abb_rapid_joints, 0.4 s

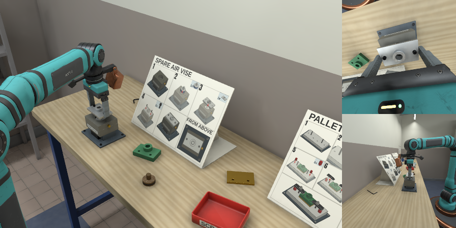R joints -27 -4 100 0 84 33, 555 256 1004, 1 0 -100, 10 99 0, 99. Camera -73 -764 1678, 61 60 -52, 69 -72 -3
MoveAbsJ [-27.4,-4.2,99.6,-0.2,83.9,33.2], vmax, fine, tool0;
g_MoveTo 99.3;

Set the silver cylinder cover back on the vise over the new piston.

MoveAbsJ [-27.2,-3.7,99.7,0.2,84.0,32.5], vmax, fine, tool0;
g_MoveTo 89.4;
